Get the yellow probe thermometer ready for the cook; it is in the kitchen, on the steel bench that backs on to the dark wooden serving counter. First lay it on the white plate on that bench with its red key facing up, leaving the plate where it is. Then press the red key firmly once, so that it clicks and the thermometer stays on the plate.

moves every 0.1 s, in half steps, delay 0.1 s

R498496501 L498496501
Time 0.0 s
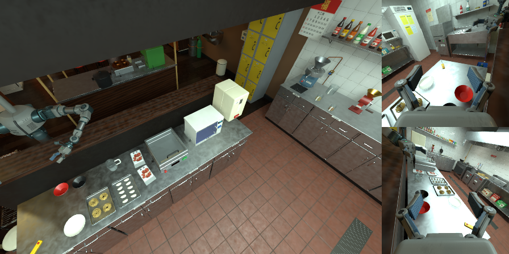C550 R155788350599507513515463408096e039800391 L231790404465507407410527536096e252768533

B497500500
B491499500
R496496505 L496496505 B482499500
B473498500
B464498500
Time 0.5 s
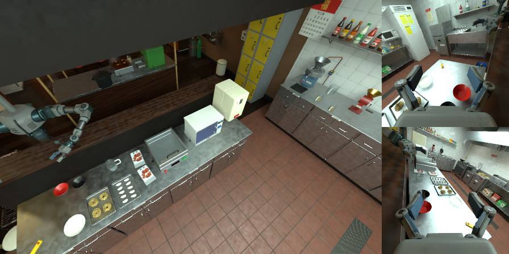C550 R152789355599507514515463408096e035800397 L228791409465507407410526536096e248768540

R493494508 B456497500
B449497500
B443497500
B438497500
B435496500
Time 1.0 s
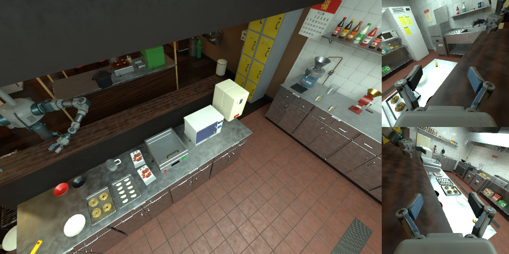C550 R135788380599507514515463408096e019800421 L211790433465507407410526536096e232768563

B432496500
B431496501
B431496501
B432496500
B435496500
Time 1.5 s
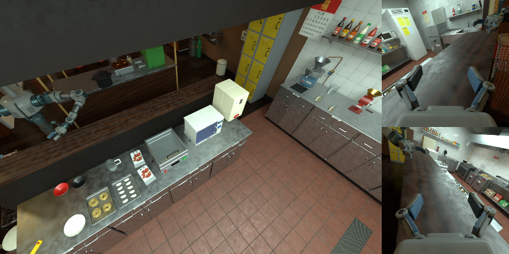C550 R114788411599507514515463408096e000800452 L190790465465507407410527536096e211768594

B439496500
B444496500
B450497500
B457497500
B464498500
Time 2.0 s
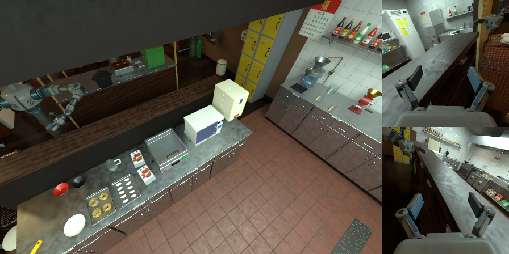C550 R098788435599507514515463408096e000800476 L173790489465507407410527536096e195768618

B473499500
B482499500
B492499500
B499502503
B504507509
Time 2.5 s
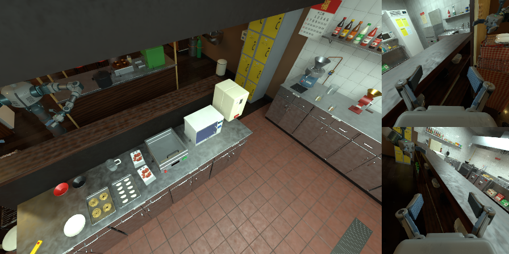C550 R093788442599506514515463408096e000800483 L169790496465507406410527535096e190768626

B507513517
B510519525
B513526533
B516532541
B518537548
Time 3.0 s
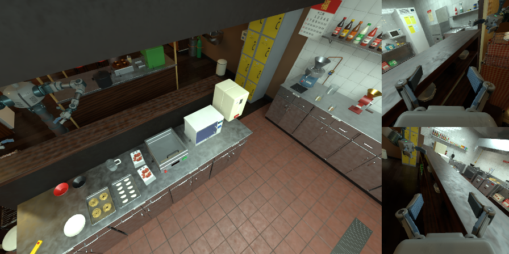C550 R122788448597506524525463411096e004800477 L191790510476507403407527526096e199769642

B520542554
B522546560
B523550566
B524554571
B526558575
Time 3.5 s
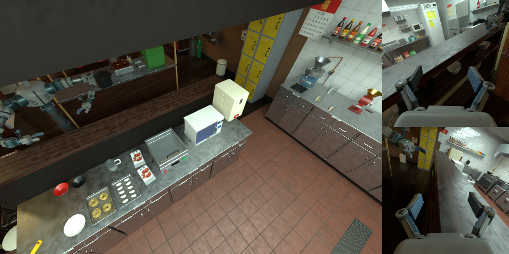C550 R183788473588506546545463419096e060800473 L236790550499507400404527503096e212768680

B527560578
B528562581
B528564582
B528564582
B528564583
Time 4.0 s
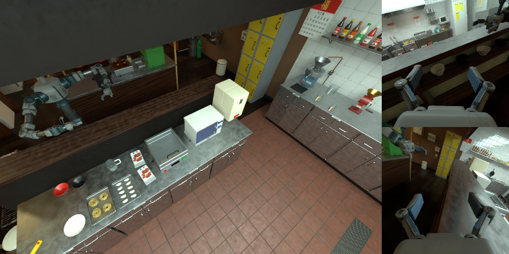C550 R250789526570507571568463436096e133800489 L277791615529507405407526474096e215768732

B528563582
B527562580
B526560577
B525557573
B524553569
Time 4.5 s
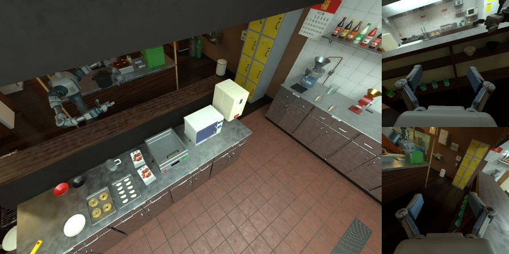C550 R296788595546507588583463459096e195800525 L297791688556507417419526448096e203768781

B523549565
B521545559
B519540553
B516535546
B514530539
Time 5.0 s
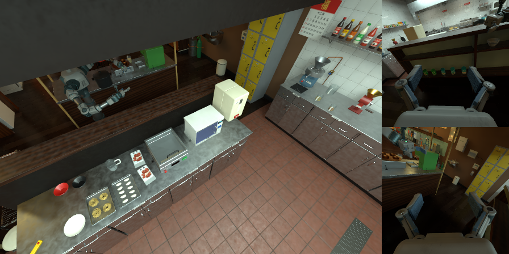C550 R316788653526507596590463478096e232800561 L296791744572507431432526432096e185768813

B512524531
B509517523
B506511515
B503505507
hold
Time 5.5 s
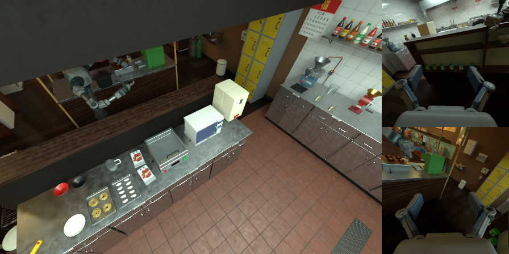C550 R320788674519507598592463485096e244801576 L293791763577507437437526427096e178768823

hold
hold
hold
hold
hold
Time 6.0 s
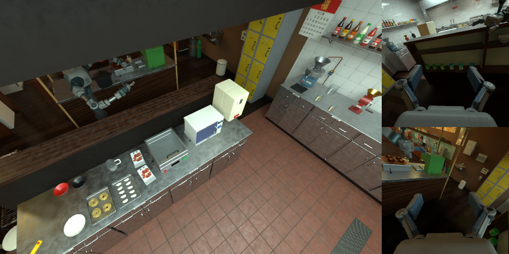C550 R320788672519507598592463485096e244800576 L293790762577507437437526427096e177768823

hold
hold
hold
R503482510506506501500 L493504473502500506500
R509466526508512501500 L489512444505498514500
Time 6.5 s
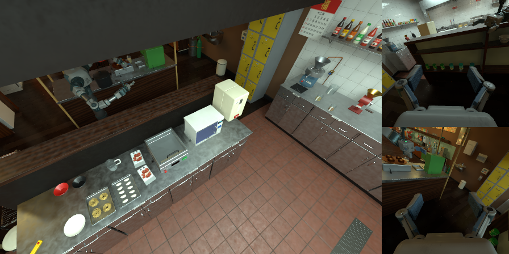C550 R321787674520505598591463483096e244800577 L293791760577509437437526427096e178768823

R514452542512516503500 L485516422509498519500
R517442550515520504500 L481522407511498522500
R519438553517522503500 L480524401509498523500
R519436553518522504500 L481524400509498523500
R521436552518522504500 L481526400511498525500e566480472
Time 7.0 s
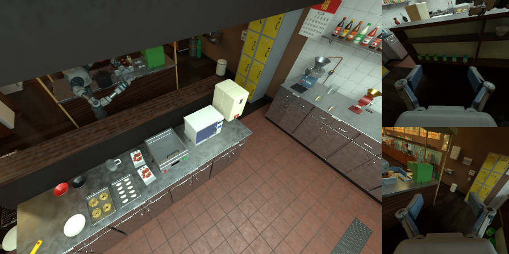C550 R326773688537493593588471463096e250796583 L289798736575529440434519427096e188765819

R519434553520524503500 L478524399511500525500e572478462
R517434554520524503500 L478524399511500525500
R517436554518522504500 L478526399511498525500
R519434550517522503500 L478522399511498525500
R519436550515524504500 L478524402511498525500
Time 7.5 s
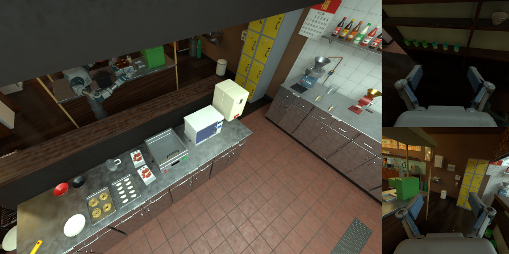C550 R332756703555480581579482442096e258772592 L284805709566551445432510428096e208758806

R519436550516526505500 L479522404511498522500
R519436550516526505500 L478522402509498523500
R519438553515524504500 L478524402511498525500
R518440551515522504500 L479522404509498523500
R514450542515520504500 L481516420509500519500
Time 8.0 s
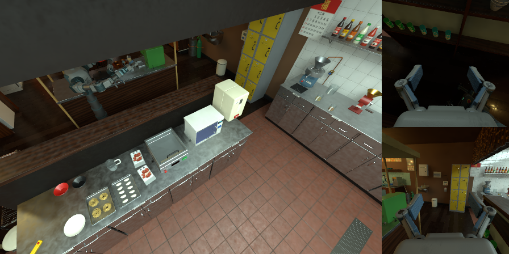C550 R338740717571471564566495425096e262755611 L279812682554570452432502427096e227751782

R510462530510514503500 L485512442505500514500
R502476516506508501500 L490504470503500508500
L493500490
hold
hold
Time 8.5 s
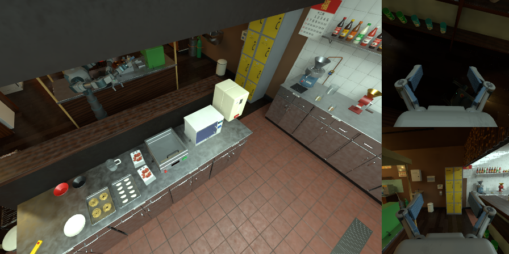C550 R340735721576469557560500420096e263752618 L277814674549575454432500427096e231749773

R498498501
hold
L497496502
L495494504
hold
hold
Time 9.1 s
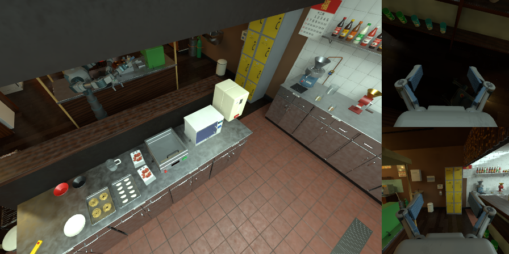C550 R340735721576469557560500420096e263752618 L277814675549574454432500427096e231749773

R496496501
hold
R496500501 L497500500
R496508501e505528504 L497508500e504524502
R498520501e508552504 L498522501e504540505
R498536501e508566504 L498536501e504550505
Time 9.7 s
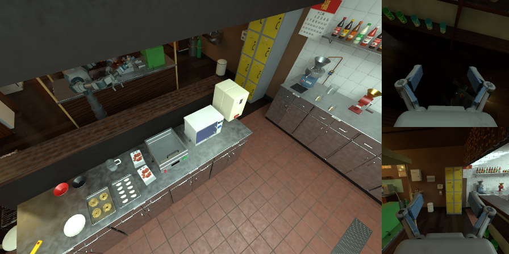C550 R340738721576469557560500420096e263757618 L276817674549575454432500427096e231753774

R498544501500500500500e508572504 L498544501e504556502
R497548500e508574504 L497546500e504558502
R497544500e505568504 L497544500e504558502
R496542501e506564505 L496544501e504556502
R496540501500500500500e506562505 L496542501e504552502
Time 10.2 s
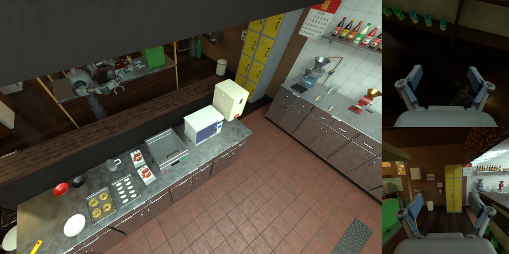C550 R340751721576469557560500420096e265775618 L277830674549574454432500427096e232768774

R497540502e506558505 L498538501e504550502
R497538502e506556505 L498538501e504550502
R496540501e506558505 L497540500e504552502
R497540500e505560504 L497542500e506554501
R497540500e506560505 L498542501e505556504
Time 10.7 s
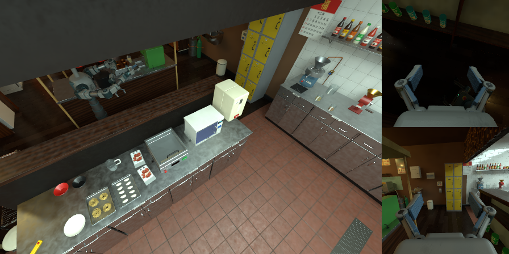C550 R340764721576469557560500420096e266790618 L277842674549574454432500427096e234782775

R496540501e506562505 L497540502e505556504
R496536501e506560505 L496536501e505554504
R496526501e506552505 L497528500e505548504
R496514501e505540506 L497518500e504536502
Re502522506 L497504500e502520499
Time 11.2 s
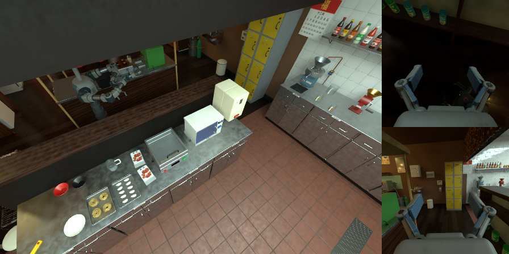C550 R340773721576469557560500420096e268804618 L277851675549574454432500427096e235794776

R493496500
hold
hold
hold
R498498501
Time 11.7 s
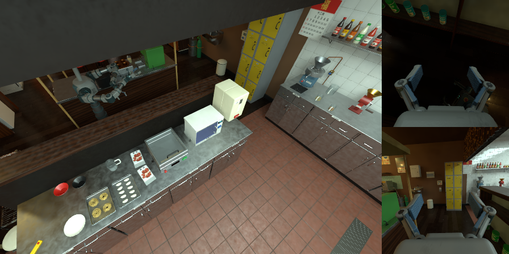C550 R340773721576469557560500420096e268804618 L277851674549574454432500427096e235795776

B502501500
B505501501
B509501501
B512501502
B515502503
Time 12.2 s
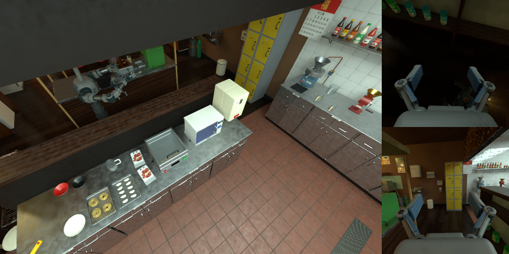C550 R343772723576469558561500420096e271804619 L280851676549574455432500427096e238795778

B519502503
B523502503
B526503503
B528503504
B532503505
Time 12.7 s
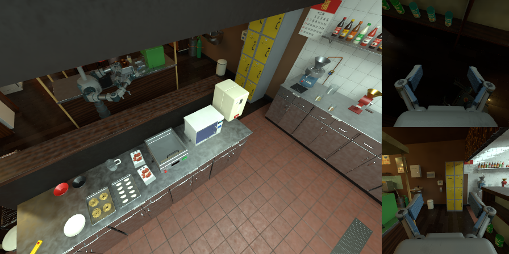C550 R355773729575469559562500421096e284804625 L292851681550574455433500426096e249795783

B535504505
B538505506
B541505506
B544505506
B547505507
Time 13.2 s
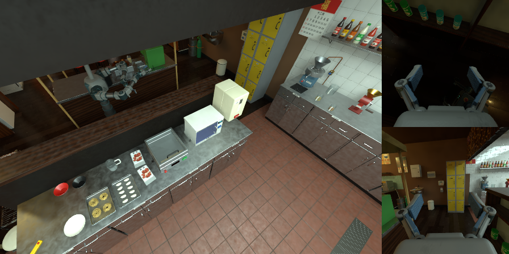C550 R374773740574469560563500423096e306804634 L312851691551574456435500424096e267795792

B549505508
B552505508
B554506508
B557507508
B559507509
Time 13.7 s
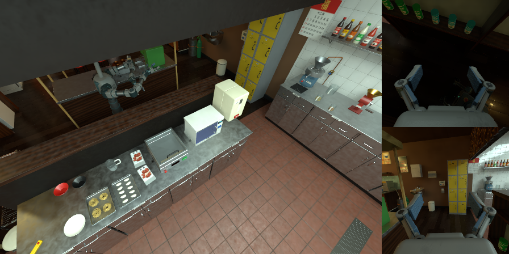C550 R399773756572469562566500424096e335804648 L339851705552574458437500422096e291795804

B561507509
B563507509
B565507509
B567507510
B568508510
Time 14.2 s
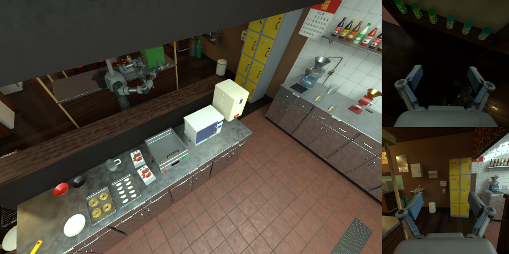C550 R430773776570469565568500427096e369804666 L372851723553574460440500420096e320795820

B570508510
B571508511
B572509511
B573509511
B574509511
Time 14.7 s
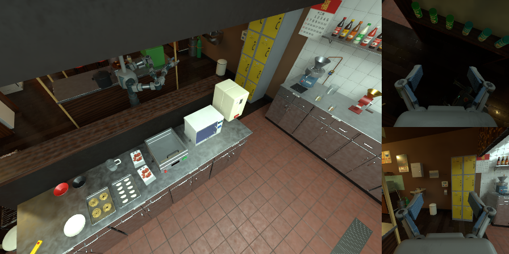C550 R463773800567469568571500430096e407804687 L407851744555574462443500418096e351795839

B575508511
B575508511
B575509511
B576509511
B576509511
